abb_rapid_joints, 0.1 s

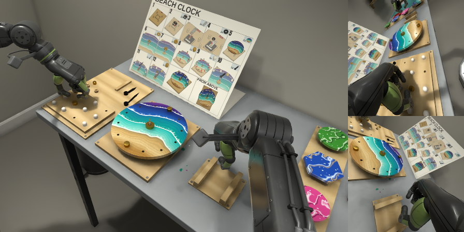R joints 98 41 -96 86 106 -54 -18, 555 -124 77, 0 0 -100, 52 85 0, 10, tips 18 29 106, 17 65 108, 6 44 74, -10 40 66, -21 39 59. L joints 118 95 -117 121 101 -57 -22, 369 337 34, -1 1 -100, -70 72 1, 10, tips 17 -29 106, 18 -65 107, 7 -44 74, -10 -40 66, -22 -40 59. Torso joints 337. Base. Camera 204 -349 571, 48 56 -68, 79 -61 6
T_ROB_R: MoveAbsJ [98.0,41.3,-95.5,86.1,106.5,-54.3,-17.5], vmax, fine, tool0;
T_ROB_R: g_MoveTo 9.8;
T_ROB_R: Set_thumb [17.8,29.4,106.1];
T_ROB_R: Set_index [17.5,64.8,107.8];
T_ROB_R: Set_middle [6.2,43.7,74.3];
T_ROB_R: Set_ring [-10.1,40.2,65.7];
T_ROB_R: Set_little [-21.2,39.5,59.2];
T_ROB_L: MoveAbsJ [117.6,94.6,-117.3,121.4,101.1,-56.8,-22.3], vmax, fine, tool0;
T_ROB_L: g_MoveTo 10.2;
T_ROB_L: Set_thumb [17.5,-29.2,105.9];
T_ROB_L: Set_index [17.5,-64.9,107.3];
T_ROB_L: Set_middle [6.6,-43.9,73.8];
T_ROB_L: Set_ring [-9.6,-40.3,65.6];
T_ROB_L: Set_little [-21.6,-39.6,59.1];
Set_torso [337.0];
Set_base [0.0,0.0,0.0];

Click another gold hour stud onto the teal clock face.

T_ROB_R: g_MoveTo 10.3;
T_ROB_R: Set_thumb [17.8,30.0,106.4];
T_ROB_R: Set_index [17.3,64.5,107.7];
T_ROB_R: Set_middle [6.1,43.8,74.3];
T_ROB_R: Set_ring [-10.1,40.9,65.1];
T_ROB_R: Set_little [-20.9,39.5,59.0];
T_ROB_L: MoveAbsJ [116.1,94.6,-118.4,121.3,100.3,-54.7,-22.9], vmax, fine, tool0;
T_ROB_L: g_MoveTo 10.0;
T_ROB_L: Set_thumb [17.4,-29.7,106.2];
T_ROB_L: Set_index [17.2,-64.4,107.3];
T_ROB_L: Set_middle [6.5,-44.1,73.3];
T_ROB_L: Set_ring [-9.6,-40.4,65.2];
T_ROB_L: Set_little [-21.4,-39.6,59.2];
